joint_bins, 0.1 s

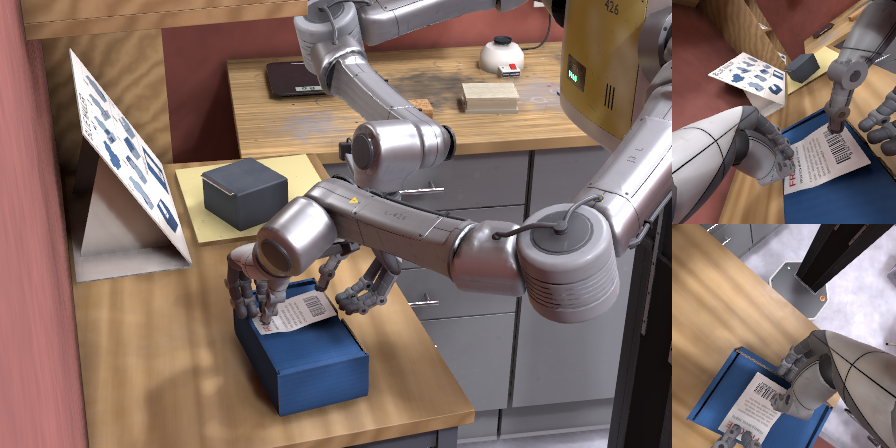R joints 76 20 -86 108 65 -83 -78, 552 76 101, 71 3 -71, -71 -3 -71, 29, tips 15 28 134, 25 73 135, 6 73 135, -12 74 131. L joints 55 45 -62 96 86 -44 -25, 660 79 88, 4 -13 -99, -26 96 -14, 4, tips 17 -41 134, 25 -61 135, 6 -61 135, -11 -61 131. Torso joints 863. Base. Camera 896 1332 911, -23 -85 -47, -96 27 -1

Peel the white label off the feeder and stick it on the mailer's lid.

128 128 129 127 130 128 126 86 127 126 128 128 131 128 128 130 128 128 130 128 128 128 128 128 128 128 128 32 128 128 128 128 128 128 128 128 128 128 128 128 128 128 128 128
